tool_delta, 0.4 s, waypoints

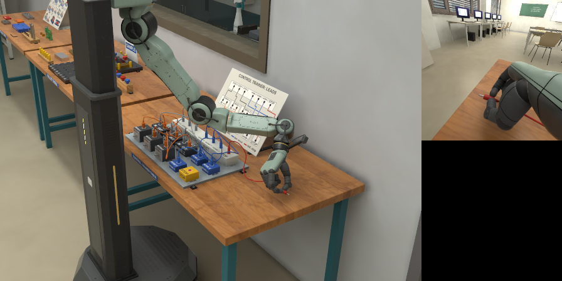R 277 1041 1674, 27 86 -44, -78 -8 -62, 0, tips 23 42 128, 25 66 131, 8 54 76, -13 51 67. Base. Camera 1078, 0 44 90, 100 -1 0

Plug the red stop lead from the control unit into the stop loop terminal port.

R508495473513493481500t502508497i502492496m500500500r500499501 B500500500
